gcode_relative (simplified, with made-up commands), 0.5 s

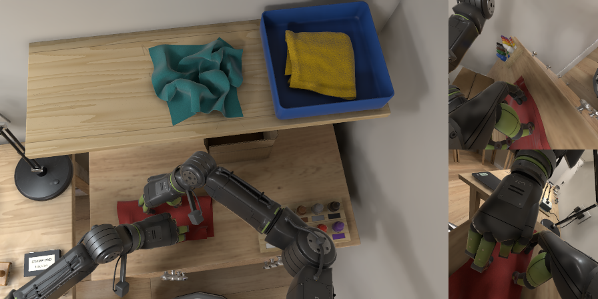R 493 -42 16, -9 1 -100, 7 100 1, 47, tips 15 16 125, 23 78 125, 7 77 125, -10 40 66, -21 39 60. L 420 -36 17, 20 -3 -98, 7 100 -2, 47, tips 15 -16 124, 24 -77 125, 7 -78 125, -10 -40 66, -21 -39 59. Base. Camera 277 -144 1044, 31 -8 -95, -22 -98 1

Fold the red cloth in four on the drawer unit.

T1 G91 G1 X0.0 Y0.0 Z0.0 A0.0 B0.0 C0.0 S32.1
T1 M100 (thumb) 0.1 7.3 0.6
T1 M100 (index) 0.0 -9.0 0.0
T1 M100 (middle) -0.3 -8.9 -0.5
T2 G91 G1 X0.0 Y0.0 Z0.0 A0.0 B0.0 C0.0 S33.0
T2 M100 (thumb) -0.4 -7.2 0.0
T2 M100 (index) -0.1 6.9 -0.2
T2 M100 (middle) 0.0 8.7 0.0
